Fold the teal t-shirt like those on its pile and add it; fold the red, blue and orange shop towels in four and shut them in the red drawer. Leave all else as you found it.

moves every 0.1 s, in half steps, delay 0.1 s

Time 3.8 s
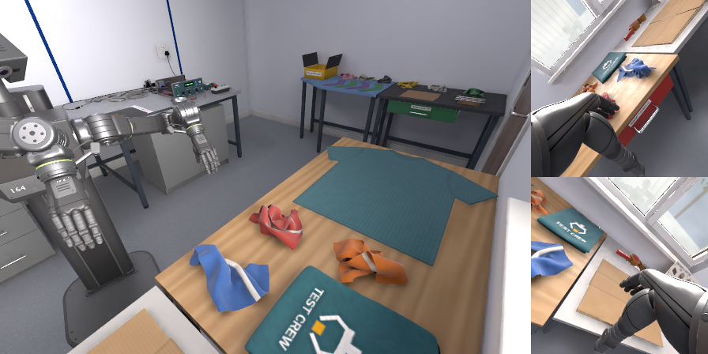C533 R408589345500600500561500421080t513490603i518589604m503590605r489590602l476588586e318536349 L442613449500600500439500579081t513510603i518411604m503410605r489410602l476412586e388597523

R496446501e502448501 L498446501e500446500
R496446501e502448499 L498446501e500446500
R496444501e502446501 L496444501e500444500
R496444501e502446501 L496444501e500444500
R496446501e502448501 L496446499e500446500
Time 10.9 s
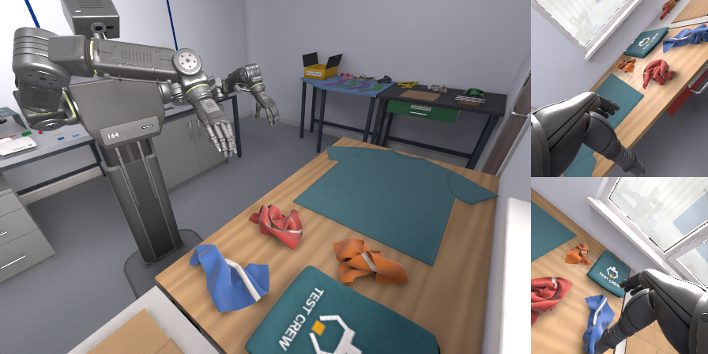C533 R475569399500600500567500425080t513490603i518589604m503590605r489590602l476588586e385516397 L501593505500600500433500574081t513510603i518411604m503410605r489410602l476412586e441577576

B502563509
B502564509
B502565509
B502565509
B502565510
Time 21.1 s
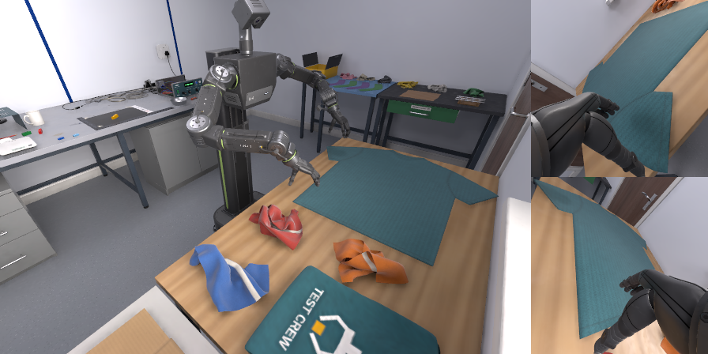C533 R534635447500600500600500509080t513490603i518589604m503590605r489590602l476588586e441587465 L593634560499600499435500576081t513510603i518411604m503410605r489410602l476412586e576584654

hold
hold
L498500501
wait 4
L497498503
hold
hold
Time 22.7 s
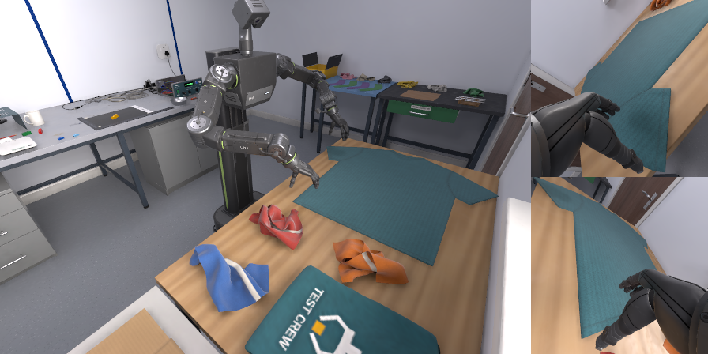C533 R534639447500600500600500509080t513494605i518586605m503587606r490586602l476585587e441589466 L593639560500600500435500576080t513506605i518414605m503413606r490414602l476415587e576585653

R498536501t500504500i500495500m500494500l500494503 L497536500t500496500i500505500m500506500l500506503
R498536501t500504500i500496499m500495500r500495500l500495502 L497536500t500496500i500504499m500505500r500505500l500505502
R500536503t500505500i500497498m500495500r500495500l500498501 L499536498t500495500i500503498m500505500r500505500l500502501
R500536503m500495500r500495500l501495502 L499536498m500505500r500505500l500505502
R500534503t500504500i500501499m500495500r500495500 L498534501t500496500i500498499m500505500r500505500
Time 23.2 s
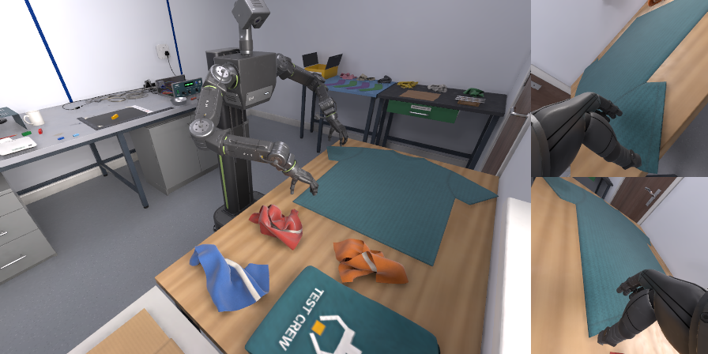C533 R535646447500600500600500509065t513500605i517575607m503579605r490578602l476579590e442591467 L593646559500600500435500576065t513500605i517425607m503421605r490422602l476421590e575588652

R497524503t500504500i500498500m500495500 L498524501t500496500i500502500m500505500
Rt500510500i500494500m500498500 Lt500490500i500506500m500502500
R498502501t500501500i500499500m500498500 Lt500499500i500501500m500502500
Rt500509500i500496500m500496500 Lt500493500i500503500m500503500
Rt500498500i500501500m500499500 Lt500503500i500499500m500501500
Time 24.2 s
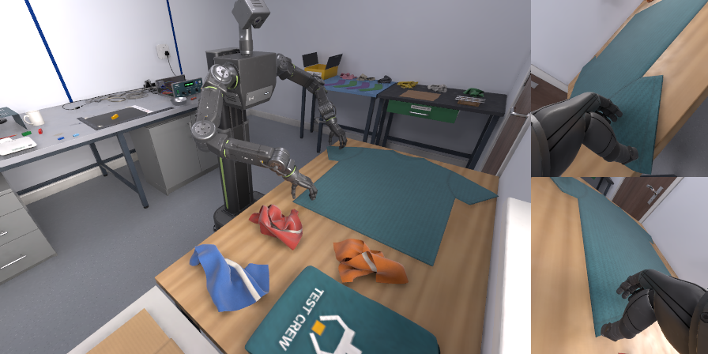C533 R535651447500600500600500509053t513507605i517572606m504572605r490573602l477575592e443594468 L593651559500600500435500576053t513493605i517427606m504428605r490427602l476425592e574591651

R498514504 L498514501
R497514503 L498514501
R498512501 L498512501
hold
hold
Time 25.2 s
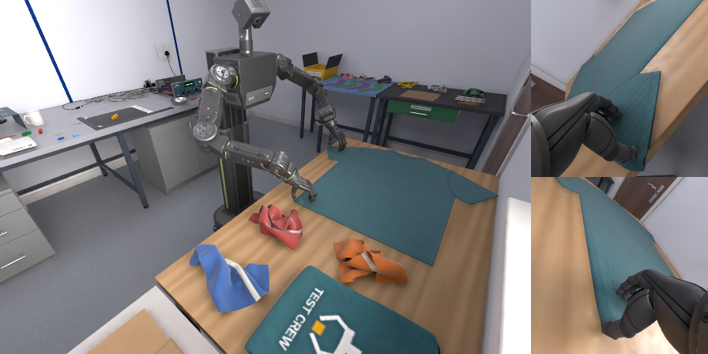C533 R535654448500600500600500509042t513514604i517569606m504570605r490569602l477570592e444595469 L593654559500600500435500576047t513489605i517430605m504429605r490431602l477429592e574592651

R504500502i500477494m500484497r500491500l499492500 L503502497t504459482i500525494m500516497r500507500l500506500
R504500502t502515493i500487497r500490500l500492500 L503500497t503476487i500519494m500513497r500508500l500507500
R505498503t500500501i499494499m500497501r500495500l500496500 L502500496t500497499i500507498m500505500r500505500
R505498503t498486506i499501501m500502502 L502500496t498513506i499500500m500497502
R506500500t497474508i500508501m500507502r500504500l500504500 L503500497t497527509i500493502m500492503r500498500l500498500
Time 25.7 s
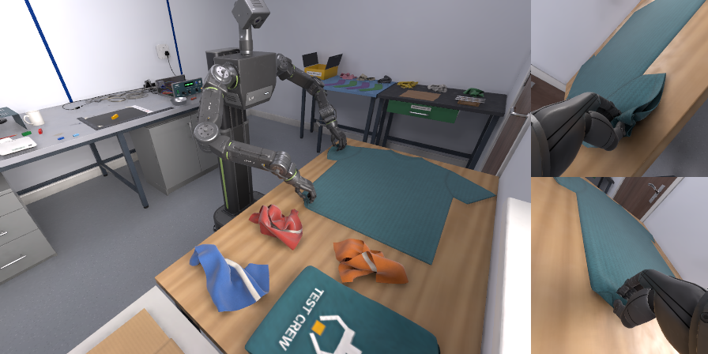C533 R536655448500600500600500509000t515542597i517554604m503555603r490559602l477561592e445595469 L594655558500600500435500576000t515456596i518445604m504445603r490439602l477437592e574593650

R506500500t498478507i500506502m500503502r500501500l500500499 L503500497i500494502m500496502r500501500l500501500
Rt499486503i501507501m500504501r500501500l500501500 L505500496t499516504i500493502m500496502r499500500l501500500
R504500502t500497501i500503501m500500501r500498500l500498500 Lt500504501i500497501m500500501r500503500l500503500
R506502500t500501500 L505502496r500502500l500502500
R506502500 L502504496
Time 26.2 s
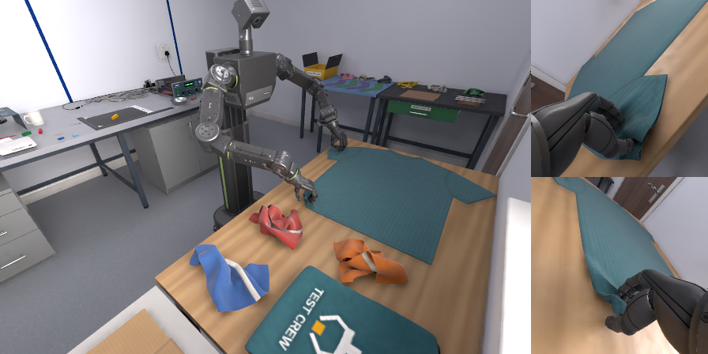C533 R537655448500600500600500509028t512519605i518559605m504559605r490560602l477562592e446596469 L594655557500600500436500576028t513482604i518441605m504441605r489440602l477439592e574593649

R504502502t500501500
Ri501501500 Lt500498501
L500504500t500498500
hold
L500504500
Lt500498500
R501502502t500502500i500501500m499500500r500496500l500496500 Lt500493499i500503500m500501500r500505500l500505500
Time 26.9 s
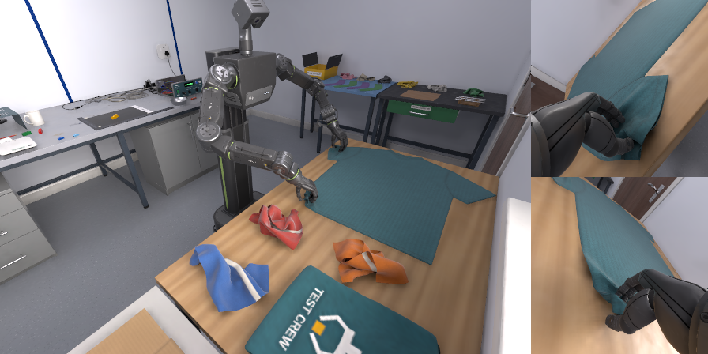C533 R538655448500600500600500509026t513520605i518559605m504558605r490559602l477561592e447596469 L595655556500600500435500576027t513480605i518441605m504441605r489441602l477439592e575594648

R504502502t501511497i499495499m500498499r500494500l500494500 L503504497t502479494i500511498m500505499r500506500l500506500
R507502502t500502500i500499500m500498500r500498500l500498500 L505504496t504466485i499519494m500510497l500505500
Rt500501501i500497501m500497501r500499500l500499500 L503502495t505464479i499522491m500512496r500504500l500504500
R504500502t500508498i500497499m500499500r500498500l500498500 Lt503478487i499516493r500504500l500504500
Rt503527489i499488496m500494498r500496500l500496500 Lt502484492i500513495m500504499r500504500l500504500
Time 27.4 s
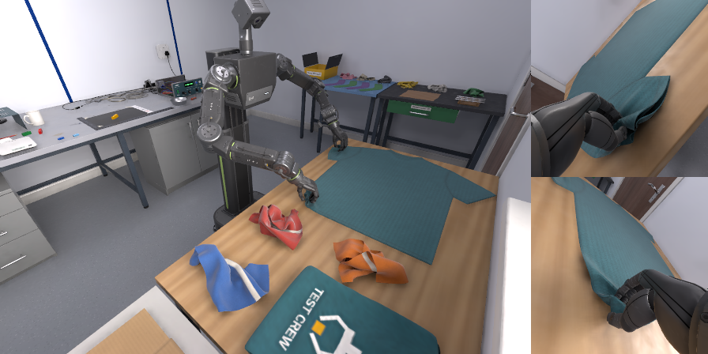C533 R539655448500600500600500509017t513524604i518554605m503554605r490555602l476557592e448596469 L596655556500600500436500576000t513462600i516449604m503451603r489448602l477446592e575594648

Rt504534482i499483493m500491496r500495500l501495500 Lt502491496i501510497m500502500r500503500l500503500
Rt502518491i500490497m500494498r500497500 Lt501497500i502507499m500501501r500503500l500502500
Rt504522487i500486495m500493498r500498500 Lt501498500l500502500
Rt503520488r500498500l500498500 L500502500t500500501i501505499r500502500l500502500
Rt504526483i499482493m501490497r500498500l500498500 Lt501493497i500508497m500503499r500502500l500503500
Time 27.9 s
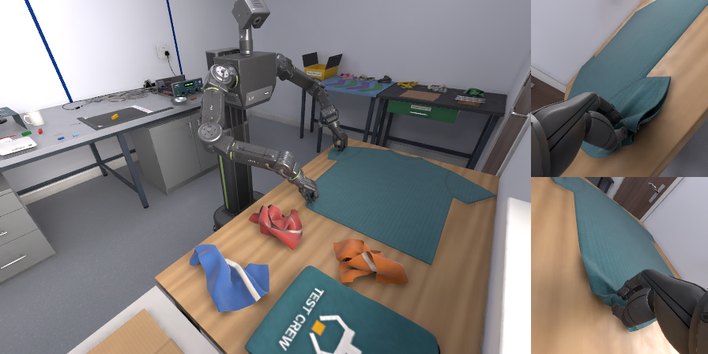C533 R539655448500600500600500509000t514538601i517550604m503551604r490550602l477551592e448596469 L596655555500600500435500576001t514464602i518450605m503451604r489453602l476451592e575594647

R500500500r500497500l500498500 Lt501491496i500509497
Rt505525485l500498500 Lt501491497i499508498
Rt506528481i503480491m501490495r500498500l500498500 Lt502482491i499513495m501505498
Rt506529480i503479491m501489495r500498500l500498500 Lt505470480i499521490m501509496r500501500
Rt505529479i501478490 Lt505468478i499522489m501510495
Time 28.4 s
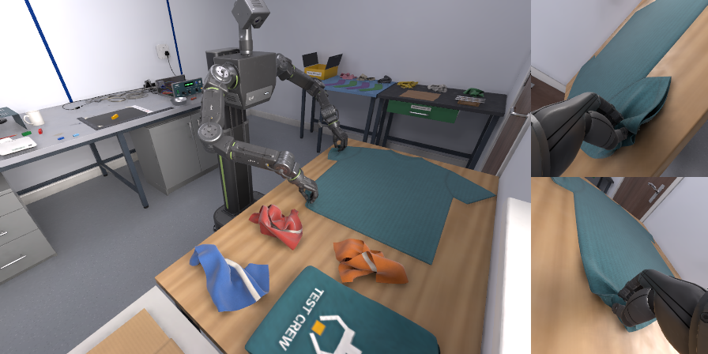C533 R539655448500600500600500509000t514539601i517551605m504550604r490547603l477548592e448596469 L596655555500600500435500576000t513463602i517451605m503452604r489454602l476453592e575594647

Rt504530479r500498499l500499500
Rm499488495l500499500 Li499523489r500501500l500501500
Lt505468478m500510496
Ri497477489r500498500 Lr500501500
Rt503531478l500499500 Li498524488m500511495r500501500l501501500
Rm501488494 Lt505468477i498525488r500502500l500502500
Rt504531478i498476489
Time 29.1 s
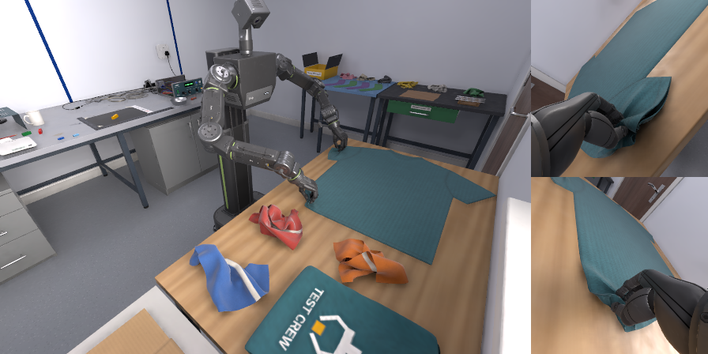C533 R540655448500600500600500509000t515539601i518551605m503549605r489545603l477546592e449596469 L596655555500600500435500576000t514462602i518450605m503454604r489456602l477455592e575594647

hold
Rr500498499
R498502501m500488494l500499500 Lt505467477
hold
Li498526488
Ri499475488 Lm502510495r500501500
Rt505532477 Li498526487
Li498527487l501501500
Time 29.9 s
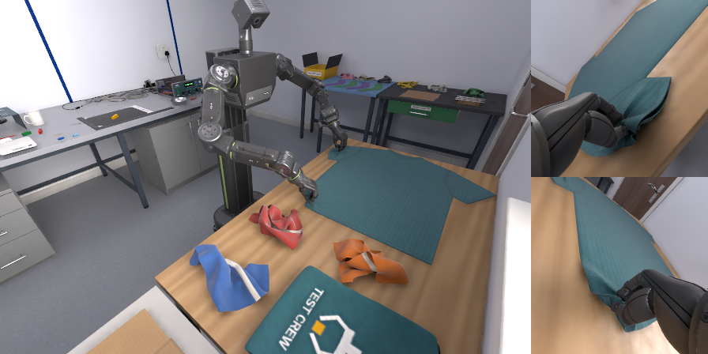C533 R539655448500600500600500509000t514539601i517551605m502548605r489545602l477545592e448596469 L596654555500600499435500576000t514462602i518450606m505455604r489458602l476456592e575594647

Rm502488494
hold
Lt504466476
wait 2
R495494504 L494496505
R491486508 L491488508i497527486
R486480512 L486482512
R483478514 L483480514
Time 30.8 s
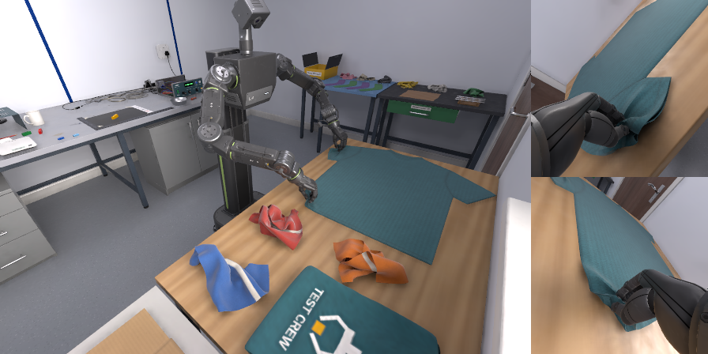C533 R539654449500600500600500509000t515539602i517551606m504548605r489545602l477545592e448596469 L596654556500600500435500576000t516462602i519450606m506455604r489459602l477457592e575594648

R482482515r500498500 L480484517
R480488517 L480488517
R480492517 L480492517
R479494518 L477492516
R477494519 L477492519
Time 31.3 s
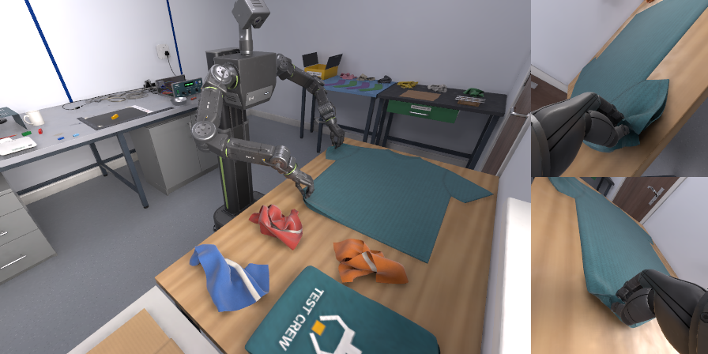C533 R535651452500600500600500509000t515539602i517551606m504548605r489544603l477545592e442594468 L592651559500600500435500576000t516462602i519450606m506455604r489459602l477457592e574591651

R475496521 L475492521
R474494522 L474494522
R472496523 L474494522
R471496524 L471496522
R469496526 L470496523
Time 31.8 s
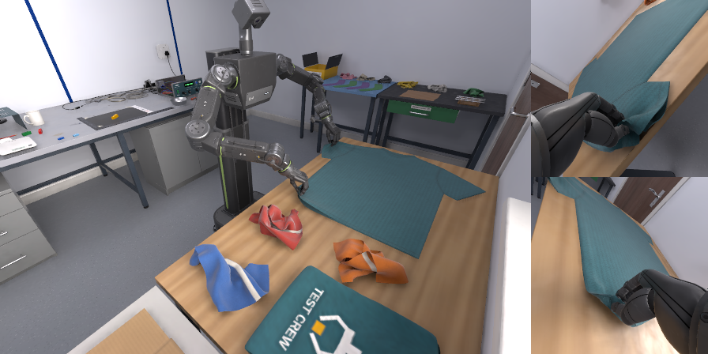C533 R531650456500600500600500509000t515539602i517551606m504548605r489544603l477545592e436593468 L587649563500600500435500576000t516462602i519450606m506455604r489459602l477457592e573589655

R468496527 L469496526
R466496528 L468496527
R465498530 L468496527
R465498530 L466496528e495480519
R463498531 L465496530e495478519
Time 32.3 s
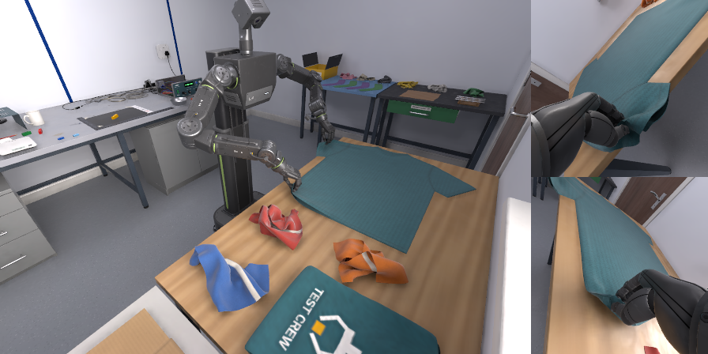C533 R524649461500600500600500509000t515539602i517551606m504548605r489544603l477545592e429590469 L581649568500600500435500576000t516462602i519450606m506455604r489459602l477457592e571586660

R462498532 L462498532e494478518
R459498535 L462500532
R460498533 L463498531
R471498524 L472498523
hold
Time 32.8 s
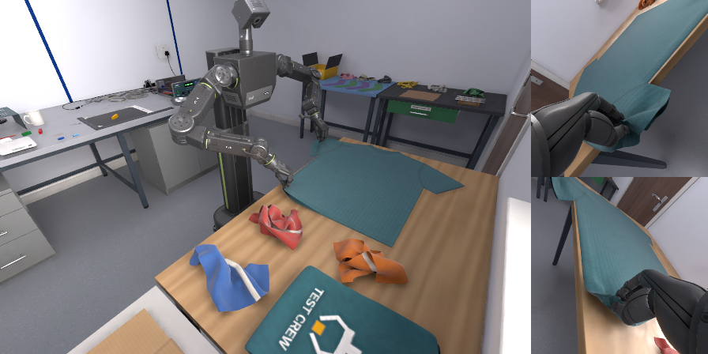C533 R515649468500600500600500509000t515539602i517551606m504548605r489544603l477545592e420586470 L572648575500600500435500576000t516462602i519450606m506455604r489459602l477457592e570581665

R494500505 L494500505
hold
hold
hold
hold
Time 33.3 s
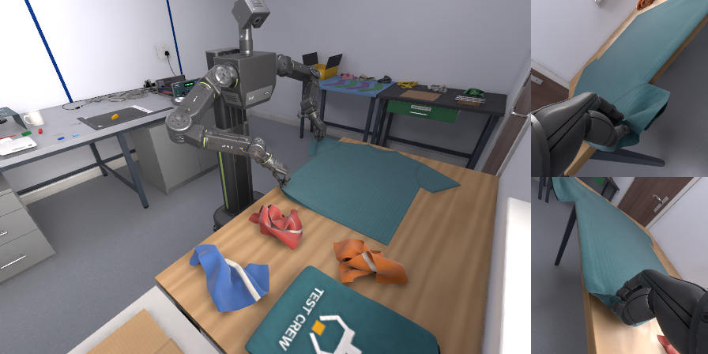C533 R514649469500600500600500509000t515539602i517551606m504548605r489544603l477545592e420585470 L571648576500600500435500576000t516462602i519450606m506455604r489459602l477457592e570581665

hold
hold
hold
hold
hold
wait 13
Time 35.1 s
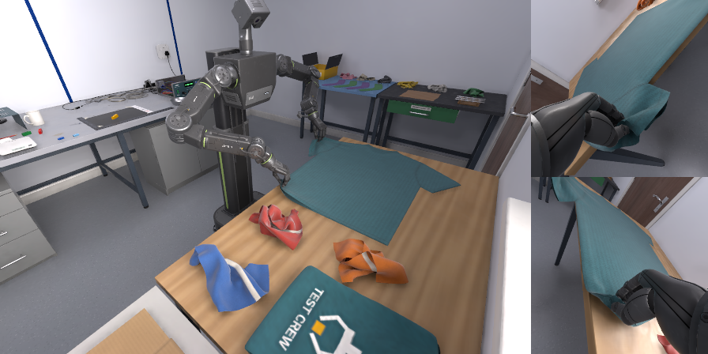C533 R514649469500600500600500509000t515539602i517551606m504548605r489544603l477545592e420585470 L571648576500600500435500576000t516462602i519450606m506455604r489459602l477457592e570581665

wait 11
Lm498511494
hold
hold
hold
hold
R500492500503500503500 L508468494503500503500
R502484499506500508500 L517438486506498508500
R505476496509500511500 L521422482509500511500
R508474494509500511500 L523426481509500511500
R511472491509500511500 L525434479509500511500
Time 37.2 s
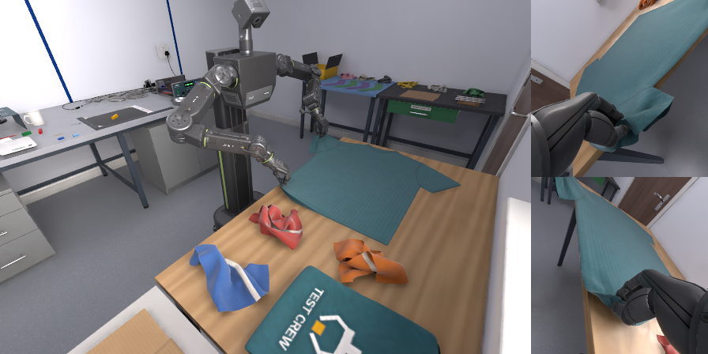C533 R514647469497600503600503509000t515539602i517551606m504548605r489544603l477545592e421585469 L574641574496600503435496576000t516462602i519450606m506455604r489459602l477457592e572578664

R512472490509500511500 L526438478509500511500
R514474488507500512500 L531440474510500512500
R515476487507500512500 L534444472510500512500
R517478489510500512500 L537448469509500511500e528504456
R517478486510500512500 L540452467509500511500e533494452
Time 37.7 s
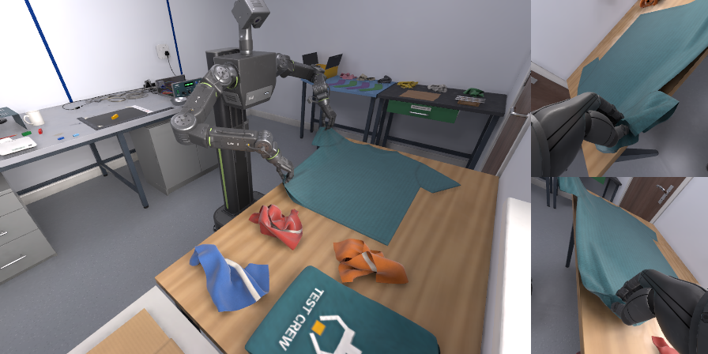C533 R517642467488599509599511510000t515539602i517551606m504548605r489544603l477545592e426586467 L580628569488599510436485575000t516462602i519450606m505455604r489459602l477457592e576578658

R518480485509500511500 L541456465509500511500e533492446
R520480483509500511500 L544460463509502511500e533490443
R520484483509500511500e544500490 L546464461509502511500e529488442
R520486483509500511500 L549468459509500511500e531484440
R521488482507500512500 L551472458509500511500e531474437
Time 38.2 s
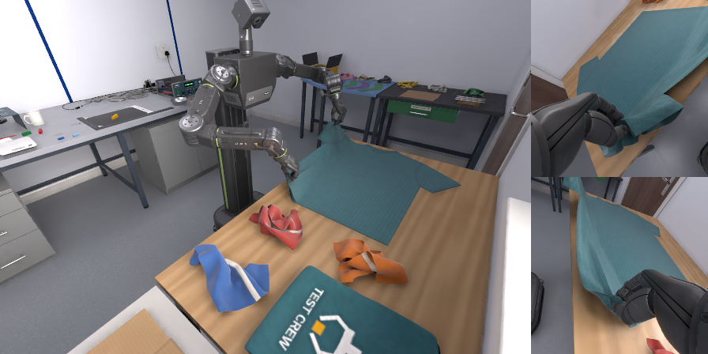C533 R521638463479596518598519511000t515539602i517551606m504548605r489544603l477545592e436586465 L590618560479596517438473574000t516462602i519450606m505455604r489459602l477457592e584576645

R523490484507500512500 L551478458509500511500e530468436
R524492482509500511500 L552484456508500509500r500501500e525472437
R523494481509500511500e553496495 L555488457508500509500e523472434
R523498481509500511500e553492495 L554494455508500509500e520476431
R523500481509500511500e556488495 L552498456508500509500e516478429
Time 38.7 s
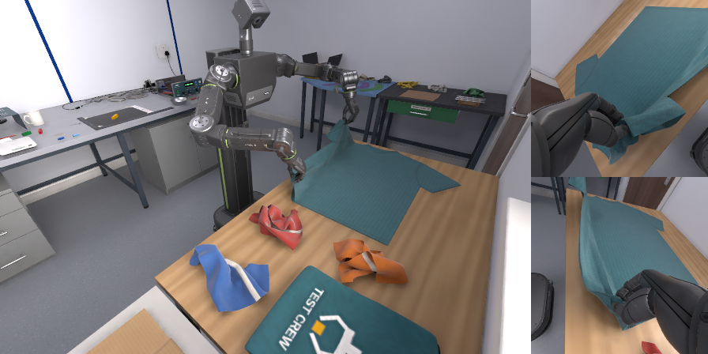C533 R526636460472593523596526512000t515539602i517551606m504548605r489544603l477545592e444587464 L600614552471593523441464572000t516462602i519450606m505455604r489459602l477457592e589571634

R523502481509500511500m500488494e556490498 L552504456e513480432
R523504481507500512500e558490501 L551510458e509480435
R523506484507500512500e559490502 L552516459502500499500e506482438
R521506485506500510500e558490504 L547518463e504484442
R514504488505500506500e542492504 L533514475e504490458
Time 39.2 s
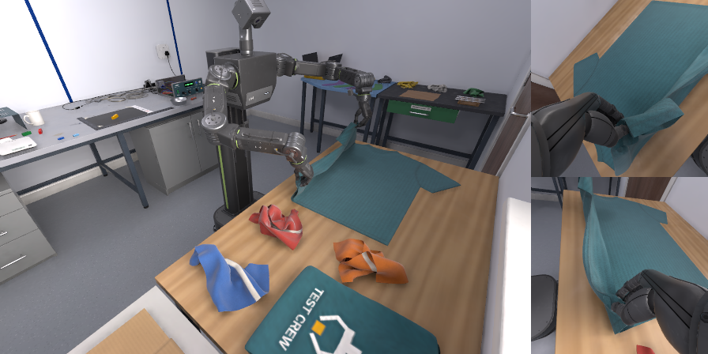C533 R531637455464588530593533515000t515539601i517551606m502547605r489543603l477545592e456584464 L611616543467590527443458571000t516462602i519450606m505455604r489460602l477457592e591566620

R506502495 L515508487
hold
hold
hold
hold
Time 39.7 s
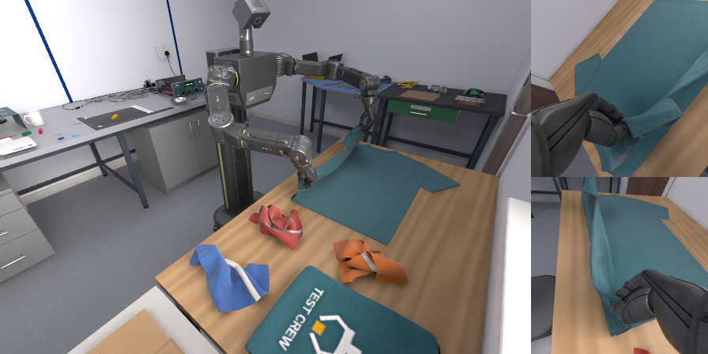C533 R533638454462587532592535515000t515539601i517551606m502547605r489543603l477545592e461583464 L616618539468591527443458570000t516462602i519450606m505455604r489460602l477457592e592565615

hold
hold
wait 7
R497498503
R495498504 L497498503 B501500500
R494498505 L494498505 B502500500
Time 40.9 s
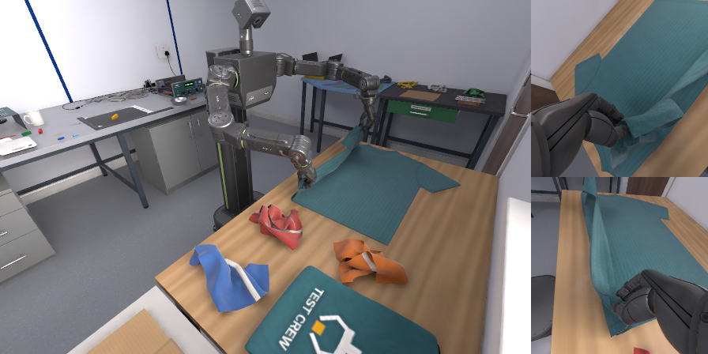C533 R533638454462587532592535515000t515539601i517551606m502547605r489543603l477545592e460583464 L616618539468591527442458570000t516462602i519450606m505455604r489460602l477457592e592565615

R492498506 L492498506 B504500500
R491498508 L491498508 B505500500
R488500507 L488500507 B506501500
R485500510 L485500510 B507501500
R483498514 L483498514 B508500500
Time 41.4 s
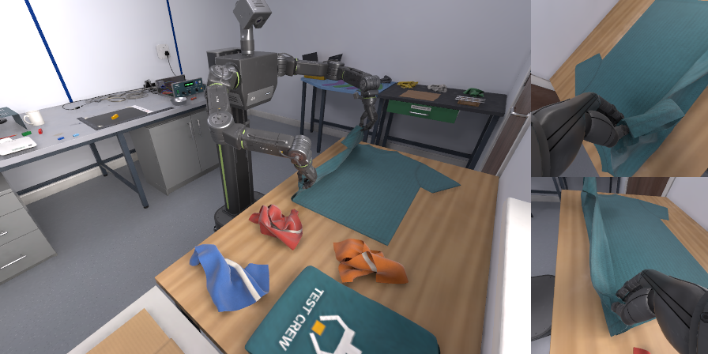C533 R533638454462587532592535515000t515539601i517551606m502547605r489543603l477545592e460584462 L616618539468591527442458570000t516462602i519450606m505455604r489460602l477457592e594565616

R480498514 L482498515 B509500500
R479498515 L477498516 B510501500
R476498518 L476498518 B511501500
R475498521 L477498519 B512501500
R474498522 L474498519 B513501500
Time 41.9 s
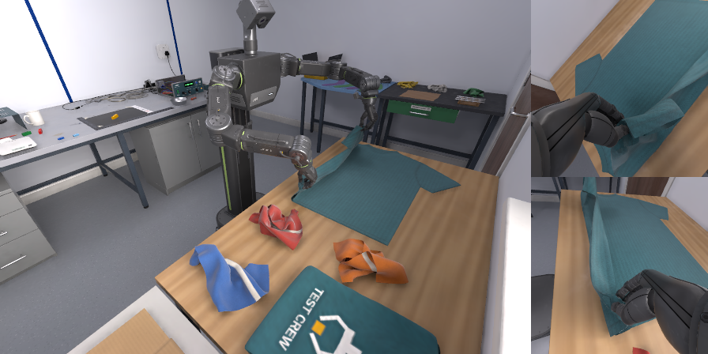C533 R533638454462587532592535515000t515539601i517551606m502547605r489543603l477545592e459584458 L616618539468591527442459570000t516462602i519450606m505455604r489460602l477457592e598565617

R473500520 L473498520 B513501500
R471500522 L470500523 B514500500
R468498521 L468498524 B515500500
R467498523 L468498524 B516501500
R467498525 L467498523 B516501500
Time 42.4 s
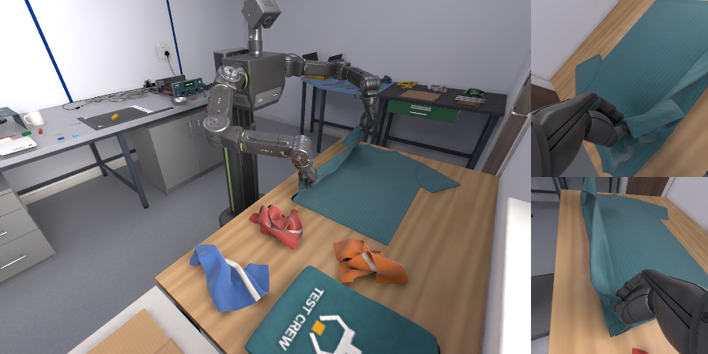C533 R533638453462587532592535515000t515539601i517551606m502547605r489543603l477545592e458583454 L616618539468591527442459570000t516462602i519450606m505455604r489460602l477457592e603565618

R467498525 L467500525 B516501500
R465498527 L465500527 B517501500
R465498527 L463498528 B517501500
R465500527 L465498527 B517501500
R463500528 L465498527 B517501500
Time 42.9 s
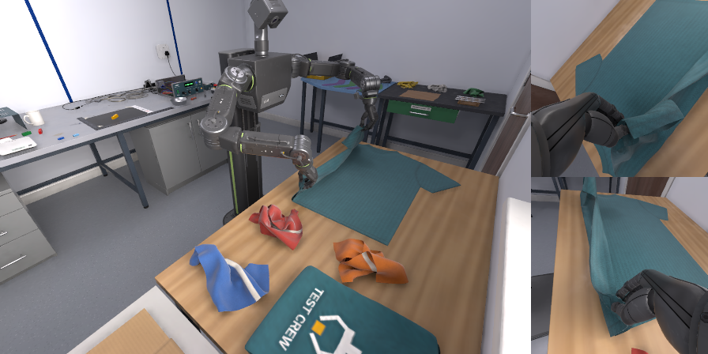C533 R534637453462587532592535515000t515539601i517551606m502547605r489543603l477545592e457582448 L617618538468591527442459570000t516462602i519450606m505455604r489460602l477457592e610565619

R463498528 L465498527e495490525 B517501500
R465498527 L465500527 B517501500
R465498527 L465498527 B517501500
R465498524 L465498527 B517501500
R465500524 L465498527 B516501500
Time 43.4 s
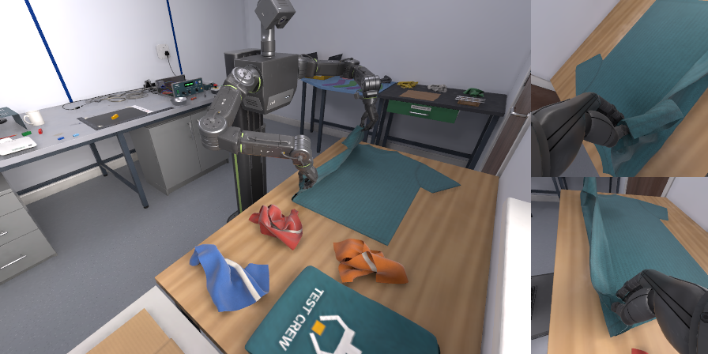C533 R534637453462587532592535515000t515539601i517551606m502547605r489543603l477545592e456580445 L617618538468591527442459570000t516462602i519450606m505455604r489460602l477457592e615564619

R467500525 L467500525 B516501500
R467498525 L467500525 B515501500
R468498524 L470500523 B515501500
R470498523 L470498523 B514501500
R471500522 L471498522 B514500500
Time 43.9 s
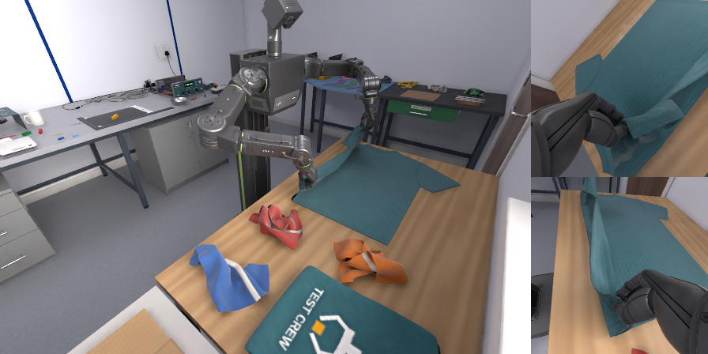C533 R534637453462587532592535515000t515539601i517551606m502547605r489543603l477545592e456578441 L617618538468591527442459570000t516462602i519450606m505455604r489460602l477457592e620563619

R473500520 L473498520 B513500500
R474500519 L473500517 B512501500
R476498518 L476500518 B510501500
R479498518 L479500518 B510501500
R480498517 L480498517 B509500500
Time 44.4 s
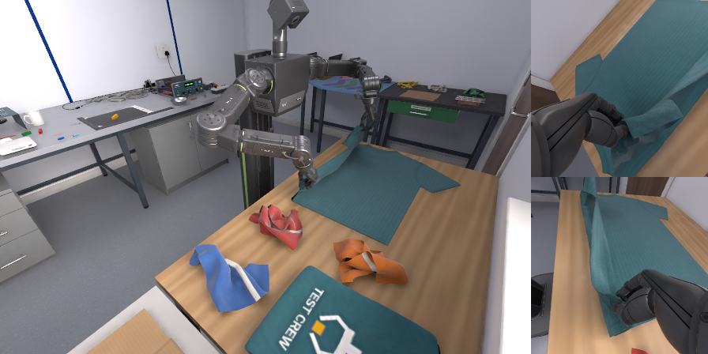C533 R533638453462587532592535515000t515539601i517551606m502547605r489543603l477545592e456575438 L616618538468591527442459570000t516462602i519450606m505455604r489460602l477457592e624563619

R483500511 L483498514 B508500499
R485500510 L485498510 B506500500
R485498510 L486498509 B506501500
R488498510 L489498509 B505500500
R492498506 L492500509
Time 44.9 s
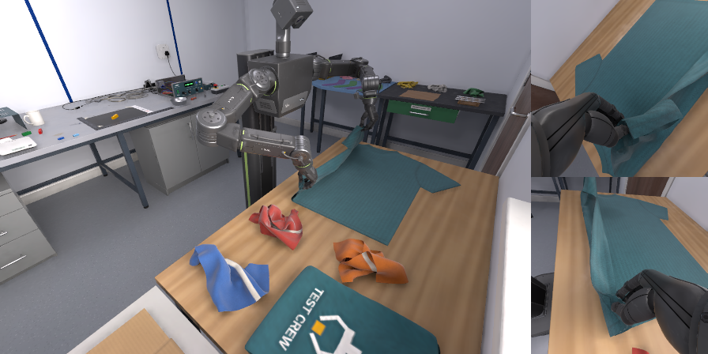C533 R533638453462587532592535515000t515539601i517551606m502547605r489543603l477545592e457573436 L616618538468591527442459570000t516462602i519450606m505455604r489460602l477457592e626563619

R495500504 L494500505 B502500500
hold
hold
hold
hold
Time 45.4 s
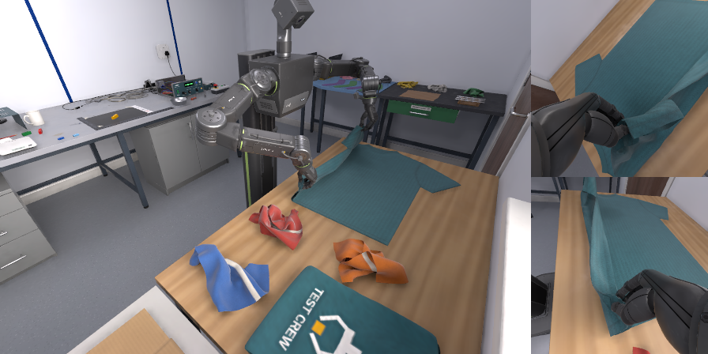C533 R533638453462587532592535515000t515539601i517551606m502547605r489543603l477545592e457572436 L616618538468591527443458570000t516462602i519450606m505455604r489460602l477457592e626563619

hold
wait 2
R503502497504500505500 L509508492504500505500
R505504493508500509500 L520516486509500511500e515494472
R508506491510500512500 L527524480512500514500e519492458
R509508489512500514500 L529526478513500515500e520490455
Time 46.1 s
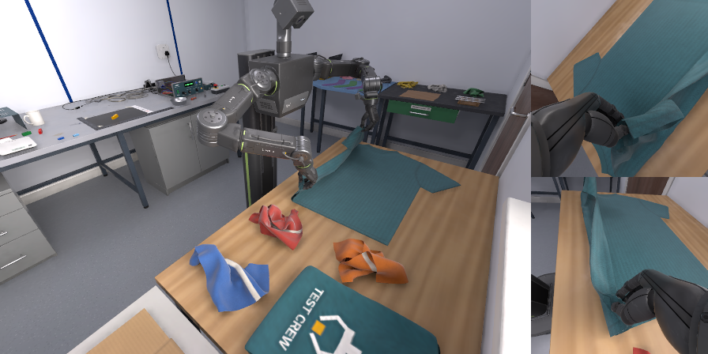C533 R533638453459585534591538516000t515539601i517551606m502547605r489543603l477545592e459574435 L618620537464588530444454569000t516462602i519450606m505455604r489460602l477457592e628563615

R508508491512500514500l500499500 L526526478512500514500e518490453
R508508491510500512500 L526528481512500514500e517490452
R506508492509500514500 L524528482512500514500e517484452
R506508492509500514500e533518493 L523530484513498515500e516486450
R506508492510500515500e535514492 L521530485511498517500e513488450
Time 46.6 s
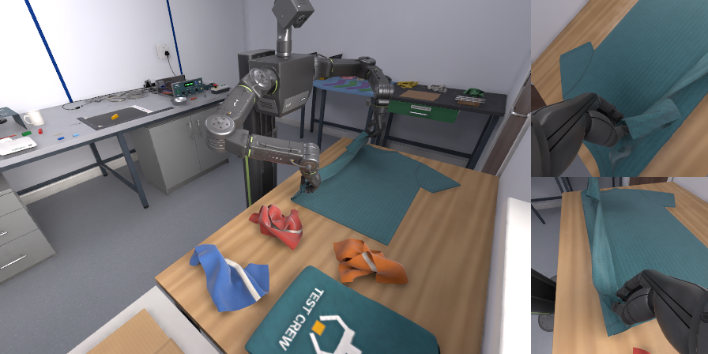C533 R535640451451577541587545520000t515539601i517551606m502547605r489543603l477544592e465579434 L623626533455581538450442564000t516462602i519450606m505455604r489460602l477457592e632560604

R506508492512500514500m502488494e535508492 L521530485512500514500e512492448
R508510494510500512500e533508493 L520530486510500512500e513500453
R506510495509500511500e532510494 L518532487509500511500e510508455
R506508495509500511500e532506494 L517532489509500511500e509514458
R505508493509500511500e532506494 L515534490509500511500e505510456
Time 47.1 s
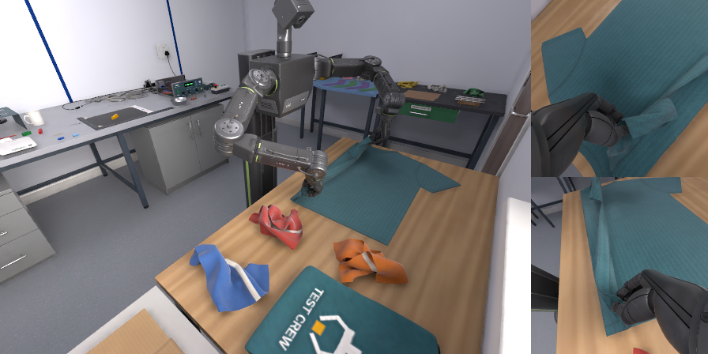C533 R537641449445569546583551523000t515539601i517551606m504547605r489543603l477544592e471580433 L627631530447573544456432559000t516462602i519450606m505455604r489460602l477457592e634560596

R505510493509500511500e532504494 L512536490508500509500e504506452
R503512495507498512500e532504494 L512536490508500509500
R505512496508500509500e533502493 L512536490508500509500
R503512495508500509500e533498493 L512538493508500509500
R505510496509500511500e536494493 L510538494508500509500
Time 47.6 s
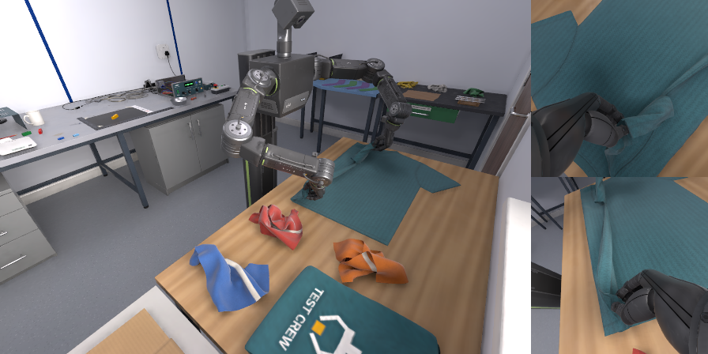C533 R538644448439561551578556527000t515539601i517551606m504547605r489543603l477544592e477581432 L630639527441565548462425554000t516462602i519450606m505455604r489460602l477457592e635562587

R503510495506500510500e538492492 L509536495508500509500
R502506496504500507500 L505526496505500506500
hold
hold
hold
